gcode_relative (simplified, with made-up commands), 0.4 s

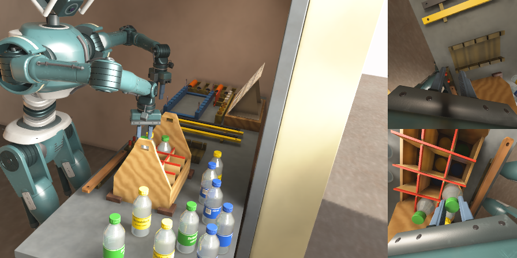R 385 26 932, 0 0 -100, -87 -49 0, 29. L 322 360 1006, 0 0 -100, 86 -51 0, 32. Base. Camera 801 -1150 1539, -17 90 -40, 96 24 12

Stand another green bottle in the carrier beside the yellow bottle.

T1 G91 G1 X0.4 Y0.1 Z-10.4 A0.0 B0.0 C0.0 S22.8
